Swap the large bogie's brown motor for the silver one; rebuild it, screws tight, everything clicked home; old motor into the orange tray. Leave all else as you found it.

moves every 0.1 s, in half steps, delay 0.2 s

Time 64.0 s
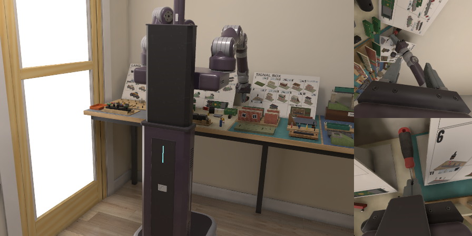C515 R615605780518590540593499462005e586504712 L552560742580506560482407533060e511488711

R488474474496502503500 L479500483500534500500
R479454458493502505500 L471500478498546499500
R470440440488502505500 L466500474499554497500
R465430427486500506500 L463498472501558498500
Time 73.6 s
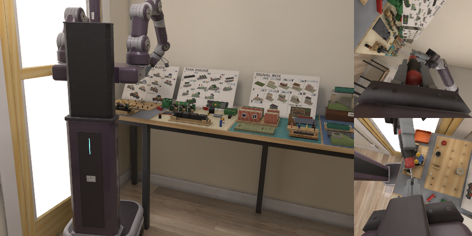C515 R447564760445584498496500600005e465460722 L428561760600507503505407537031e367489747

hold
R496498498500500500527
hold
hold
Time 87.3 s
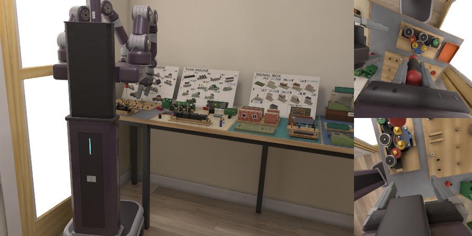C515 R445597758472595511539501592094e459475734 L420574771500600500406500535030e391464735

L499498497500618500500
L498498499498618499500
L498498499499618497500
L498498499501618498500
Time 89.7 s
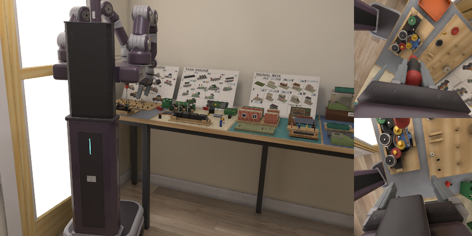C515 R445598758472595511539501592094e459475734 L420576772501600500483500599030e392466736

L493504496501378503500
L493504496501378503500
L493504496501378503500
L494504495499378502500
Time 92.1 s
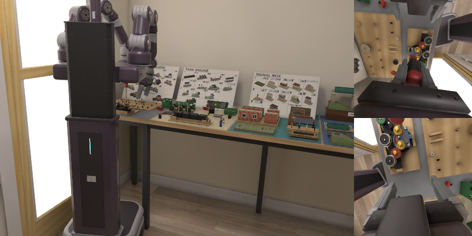C515 R445598758472595511539501592094e459475734 L419574771499600500441499419030e391464735

L499498502500618500500
L500498500500618500500
L503498499498618499500
L503498499498618499500
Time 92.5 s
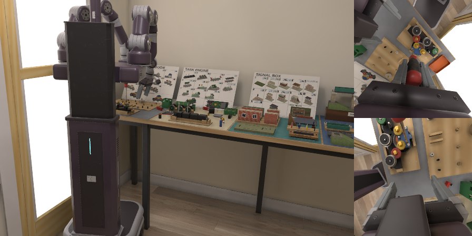C515 R445597758472595511539501592094e459475734 L419574772500600500400500492030e391464736

L501498498500618500500
L501498498501618498500
L502498496500618500500
L502498496500618500500
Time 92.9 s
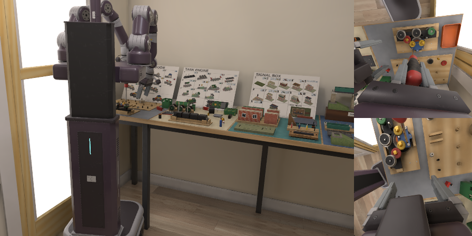C515 R445598758472595511539501592094e459475734 L419574772500600500429500571030e391464736

L502498496500618500500
L500498496498618499500
L498498495498618499500
L498498495499618497500
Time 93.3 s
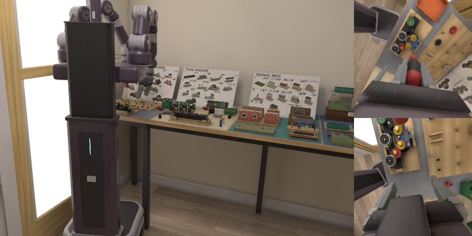C515 R445598758472595511539501592094e459475734 L420574772500600500508500600030e392464736

L498498495501610498500
L497498496501570498500
L498498499500528500500
L498498499
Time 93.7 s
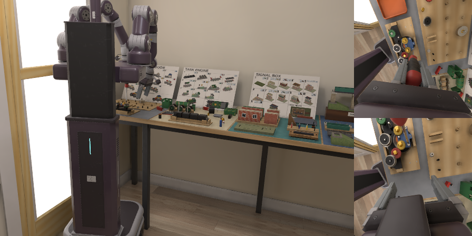C515 R445598758472595511539501592094e459475734 L420574771500600500580500560030e392464735

hold
hold
L500498496
L501500494
L500508496
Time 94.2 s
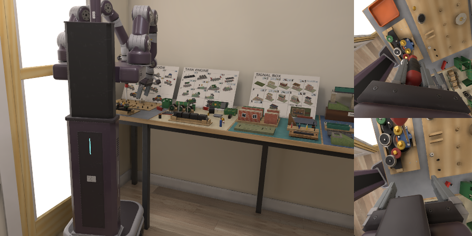C515 R445598758472595511539501592094e459475734 L420574771500600500587500550030e392464735

L499512497500492500500
L499508502500452500500
L496502503500408500500
L496504503502384501500
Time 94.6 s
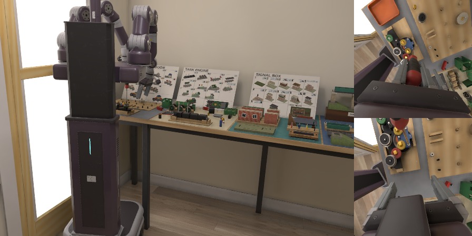C515 R445597758472595511539501592094e459475734 L421575771500600500586500551030e392465736

L496504503502378501500
L495504502502378501500
L495504502502378501500
L493504501501380503500
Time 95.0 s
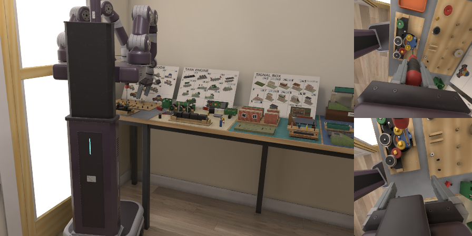C515 R445598758472595511539501592094e459475734 L421575771501600500527500596030e392465736

L493504501501380503500
L492504498501378503500
L493504496501378503500
L493502496501378503500
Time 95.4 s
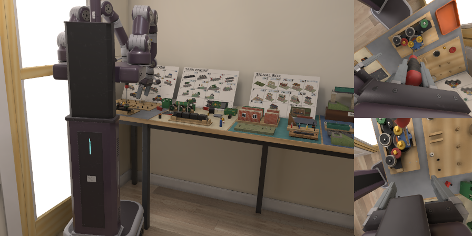C515 R445598758472595511539501592094e459475734 L420575772501600500443501582030e392465737

L493502496501380503500
L494502495499378502500
L494504495499378502500
L495502493499378502500
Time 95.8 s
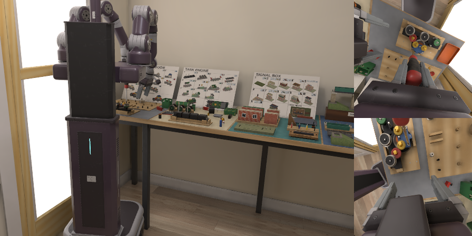C515 R445598758472595511539501592094e459475734 L419575772500600500400500508030e392465736

L496502491499380502500
L497504492499380502500
L499504493499378502500
L499504493500378500500
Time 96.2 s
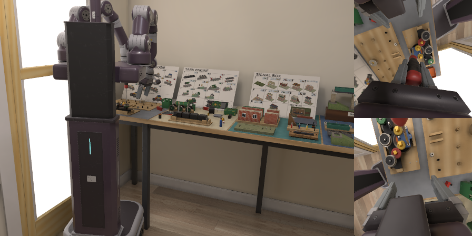C515 R445598758472595511539501592094e459475734 L419575772500600500430500428030e391465736

L499504493500380500500
L500504496500378500500
L502502496500388500500
L499494497500438500500
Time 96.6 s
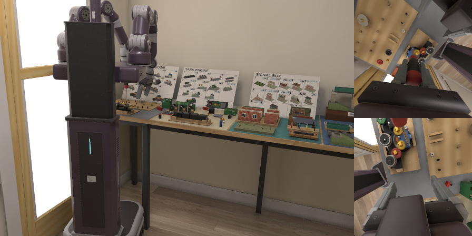C515 R445597758472595511539501592094e459475734 L419575771500600500511500401030e392465736

L499486497500496500500
L498486499501556498500
L496492498498596499500
L496498500498614499500
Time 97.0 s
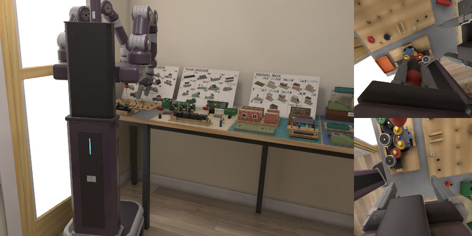C515 R445598758472595511539501592094e459475734 L419574771500600500554500416030e391464735

L497498501498616499500
L497498501501618498500
L497498501501618498500
L497498501498618499500
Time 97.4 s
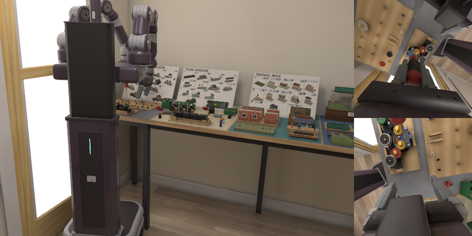C515 R445597758472595511539501592094e459475734 L419574771500600499480499402030e391464735

L497498501498618499500
L499498502500618500500
L500498500500618500500
L503498499498618499500
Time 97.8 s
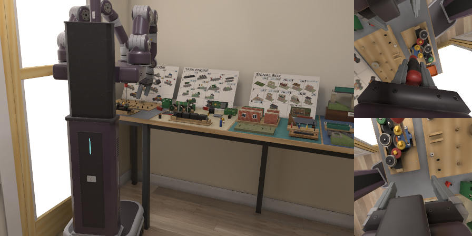C515 R445597758472595511539501592094e459475734 L419574772500600500413500451030e391464736

L503498499498618499500
L500498500501618498500
L501498498501618498500
L501498498500618500500
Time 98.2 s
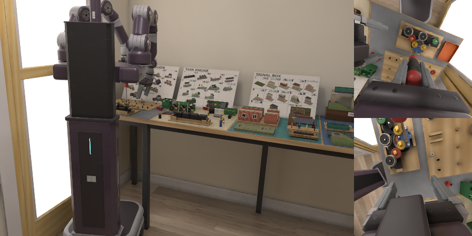C515 R445598758472595511539501592094e459475734 L419574772500600500406500535030e391464736

L502498496500618500500
L500498496500618500500
L500498496500618500500
L500498496498618499500
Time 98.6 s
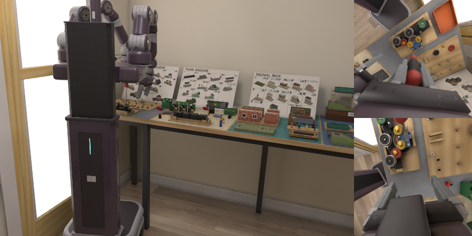C515 R445598758472595511539501592094e459475734 L420574772500600500466500594030e392464736

L500498496498618499500
L497498496501616498500
L497498496501610498500
L497498496500570500500
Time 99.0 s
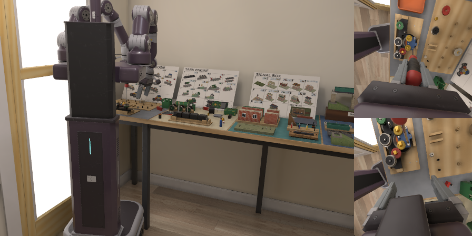C515 R445598758472595511539501592094e459475734 L420574771500600500550500587030e392464736

L499498497500526500500
L499498497500504500500
hold
hold
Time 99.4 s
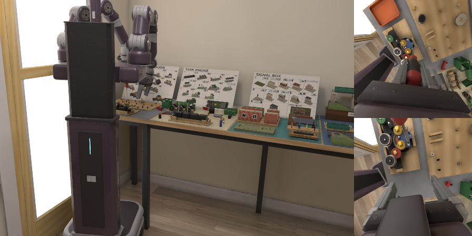C515 R445598758472595511539501592094e459475734 L420574771500600500587500550030e392464735

L499498497
L500502496
L500508496
L499512497500494500500
L498508499500452500500
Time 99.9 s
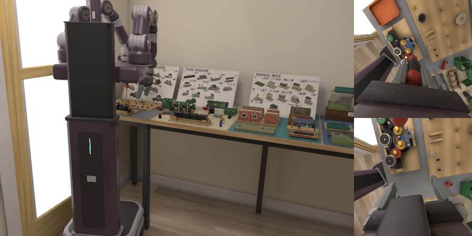C515 R445598758472595511539501592094e459475734 L420574771500600500587500550030e392464735

L497502501500406500500
L496504503502384501500
L496504503502380501500
L494504504502378501500
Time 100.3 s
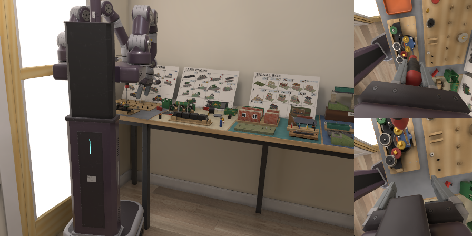C515 R445598758472595511539501592094e459475734 L421575771500600500557500582030e392465736

L493504501502378501500
L493504501501378503500
L493504501501378503500
L492504498501378503500
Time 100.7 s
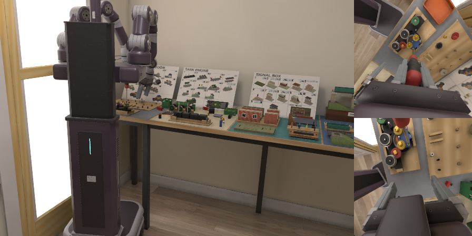C515 R445598758472595511539501592094e459475734 L420575772501600500473500596030e392465736

L493504496501380503500
L493504496501380503500
L493504496501378503500
L494504495501378503500
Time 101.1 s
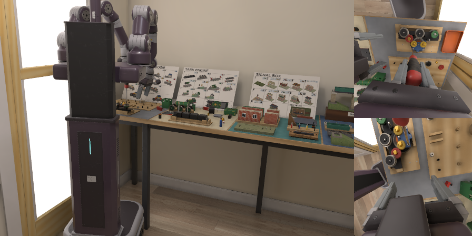C515 R445598758472595511539501592094e459475734 L420575772501600500408500540030e392465736

L494504495499378502500
L495504493499378502500
L495504493499378502500
L497504492499380502500
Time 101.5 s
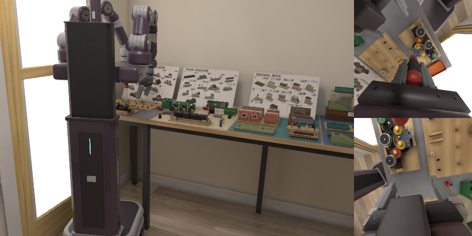C515 R445598758472595511539501592094e459475734 L419575772500600500411500455030e392465736

L497504492500380500500
L499504493500378500500
L500502496500378500500
L500504496500378500500
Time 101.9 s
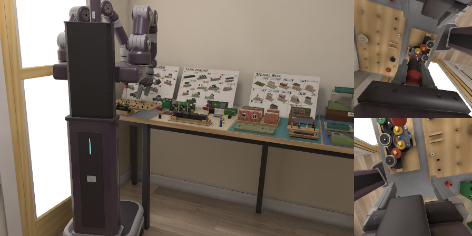C515 R445598758472595511539501592094e459475734 L419575771500600501478500402030e392464736

L500502496500388500500
L499494497
L499486497500496500500
L498486499500554500500
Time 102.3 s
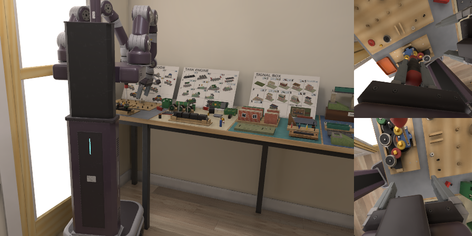C515 R445598758472595511539501592094e459475734 L419575771500600500556500417030e392464736

L496492498498596499500
L496498500498614499500
L497498501499618497500
L497498501499618497500
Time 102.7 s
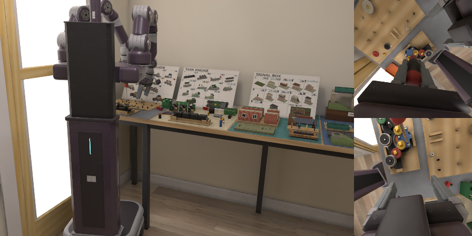C515 R445597758472595511539501592094e459475734 L419573771500600499512499401030e391463735

L497498501500618500500
L497498501500618500500
L500498500498618499500
L500498500498618499500
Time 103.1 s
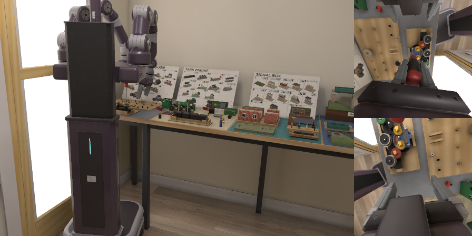C515 R445598758472595511539501592094e459475734 L419573771499600500433500426030e391463735

L500498500500618500500
L500498500501618498500
L500498500498618499500
L500498500498618499500
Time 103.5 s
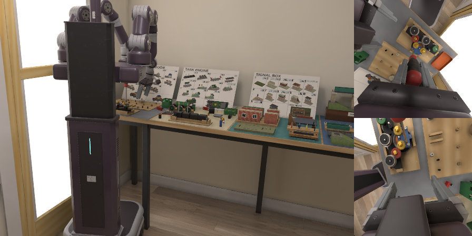C515 R445598758472595511539501592094e459475734 L419573772499600500400499503030e391464736

L501498498500618500500
L502498496501618498500
L502498496500618500500
L502498496498618499500
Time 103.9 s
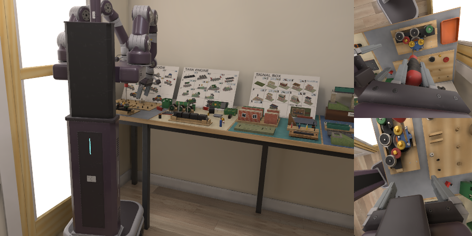C515 R445598758472595511539501592094e459475734 L420573772500600500438499578030e391464736

L500498496498618499500
L499498497501618498500
L499498497501618498500
L498498495500618500500
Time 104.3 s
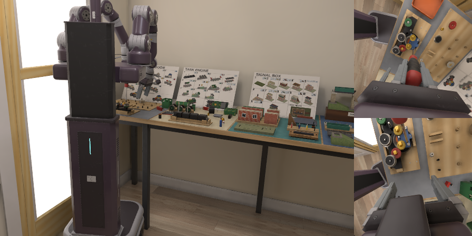C515 R445598758472595511539501592094e459475734 L420574772500600500519500598030e392464736

L498498495500610500500
L497498496500570500500
hold
L499498497498504499500
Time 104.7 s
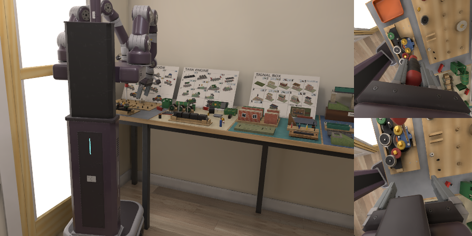C515 R445598758472595511539501592094e459475734 L420573771500600500584500554030e392464735

hold
hold
L499506497
L499514497502492501500
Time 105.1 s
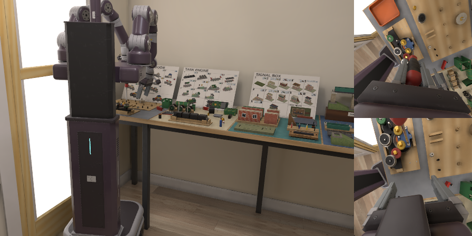C515 R445598758472595511539501592094e459475734 L420574771500600499587500550030e392464735

L498512499502452501500
L498504504502408501500
L496504504502384501500
L496504504502378501500
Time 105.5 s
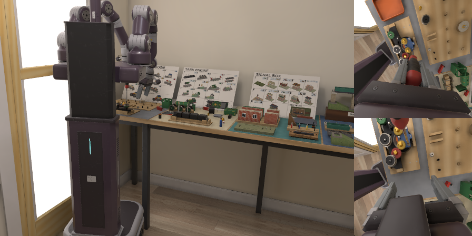C515 R445597758472595511539501592094e459475734 L421575771500600500573500568030e392465736

L494504504504378502500
L495504502504378502500
L493504501503380504500
L493504501503380504500
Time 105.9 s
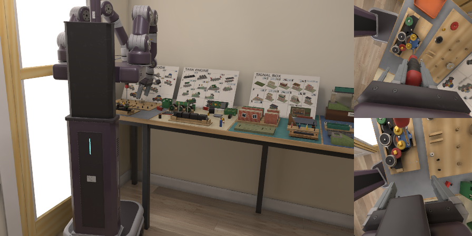C515 R445598758472595511539501592094e459475734 L420575772501600499494501600030e392465737

L491504500503378504500
L492504498503378504500
L493504496501378503500
L493504496501378503500
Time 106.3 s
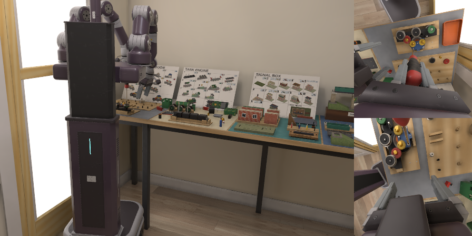C515 R445598758472595511539501592094e459475734 L420575772501600500419501559030e392465737

L494504495501378503500
L494504495501380503500
L495504493501380503500
L495504493501378503500
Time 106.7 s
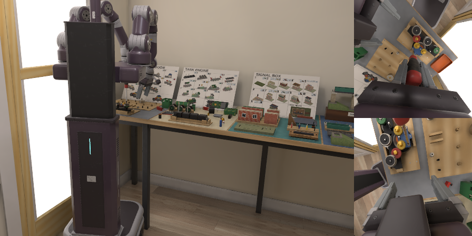C515 R445598758472595511539501592094e459475734 L419575772500600500403500475030e392465737

L496504494500378500500
L496504494500378500500
L498504495500378500500
L500504496500378500500
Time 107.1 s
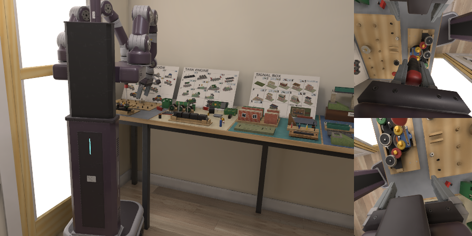C515 R445597758472595511539501592094e459475734 L419575772500600500458500409030e391465736

L500504496502378501500
L502502496502388501500
L499494497
L498486499500498500500
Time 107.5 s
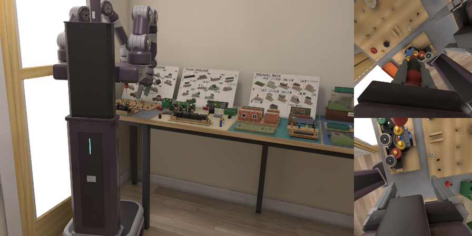C515 R445598758472595511539501592094e459475734 L419575771500600499543500410030e391465736

L498486499500556500500
L496492498500596500500
L496498498499614497500
L496498500498616499500
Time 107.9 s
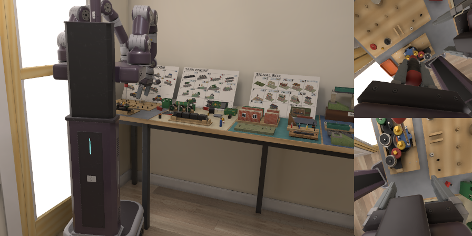C515 R445598758472595511539501592094e459475734 L419573771500600500533500405030e391463735

L497498501498616499500
L499498502498618499500
L499498502501618498500
L500498500501618498500
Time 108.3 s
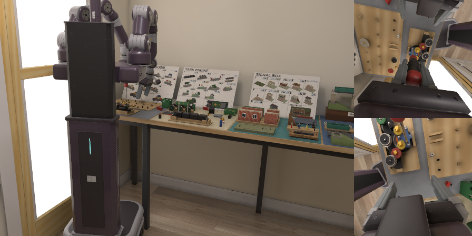C515 R445597758472595511539501592094e459475734 L419573772500600499450499413030e391463736

L500498500498618499500
L500498500498618499500
L500498500500618500500
L500498500500618500500
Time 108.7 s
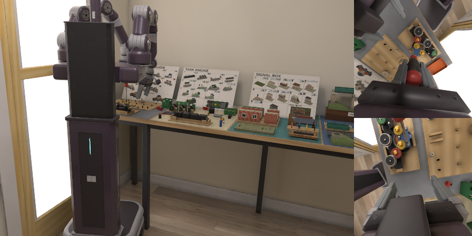C515 R445597758472595511539501592094e459475734 L419573772500600500402499482030e391464736

L501498498500618500500
L501498498499618497500
L501498498498618499500
L501498498500618500500
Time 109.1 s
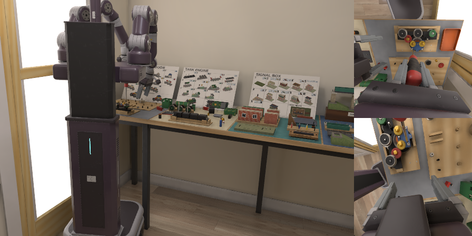C515 R445598758472595511539501592094e459475734 L420573772500600500422499563030e391464736

L502498496501618498500
L500498496501618498500
L498498495500618500500
L498498495500618500500
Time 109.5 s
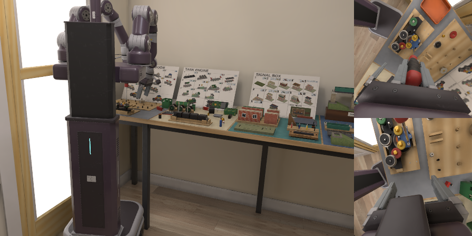C515 R445598758472595511539501592094e459475734 L420573772500600500498500600030e391464736

L498498495498618499500
L497498496498610499500
L499498497500570500500
hold
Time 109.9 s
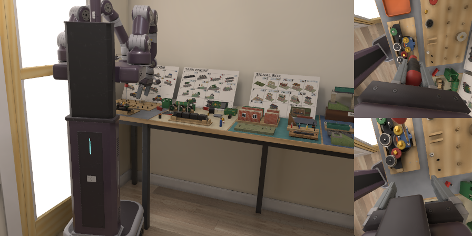C515 R445598758472595511539501592094e459475734 L420573771500600500574500567030e392464735

L499498497501504498500
hold
L496498498500500500500
hold
